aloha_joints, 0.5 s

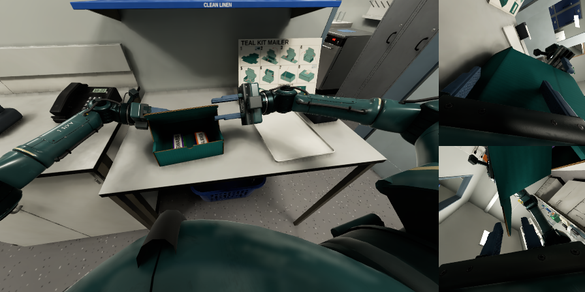R joints 81 65 -91 104 2 48 28, 448 -119 193, 5 100 0, -62 3 -78, 35. L joints 71 26 -72 59 -37 66 -33, 571 14 103, -9 -96 -27, -64 -15 75, 110. Torso joints 306. Base. Head -17 46. Camera 106 -23 415, 66 -20 -72, -29 -96 0
[1.233, 0.455, -1.249, 1.029, -0.640, 1.155, -0.570, 1.00, 1.417, 1.134, -1.595, 1.821, 0.026, 0.838, 0.483, 0.32, 0.306, 0.000, 0.000, 0.000, -0.291, 0.804]

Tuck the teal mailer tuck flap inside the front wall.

[1.232, 0.456, -1.249, 1.030, -0.641, 1.155, -0.572, 1.00, 1.415, 1.123, -1.593, 1.826, 0.026, 0.821, 0.483, 0.00, 0.306, 0.000, 0.000, 0.000, -0.289, 0.802]
